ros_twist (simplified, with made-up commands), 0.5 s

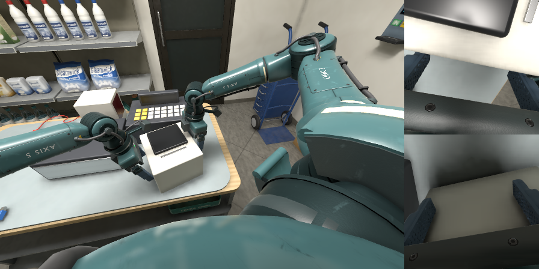R 433 -293 89, 2 8 -100, -98 21 0, 99. L 444 -97 98, -5 -27 -96, -98 21 0, 99. Base. Head -40 45. Camera 91 -54 543, 54 -45 -71, -64 -77 0

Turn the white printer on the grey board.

right_twist: {linear: {x: 0.029, y: 0.079, z: 0.001}, angular: {x: -0.01, y: 0.01, z: 0.14}}
right_gripper: {position: 0.099}
left_twist: {linear: {x: 0.002, y: 0.072, z: 0.001}, angular: {x: 0.00, y: 0.01, z: 0.14}}
left_gripper: {position: 0.099}
cmd_vel: {linear: {x: 0.000, y: 0.000}, angular: {z: -0.001}}
head: {pan: 0.00, tilt: 0.00}
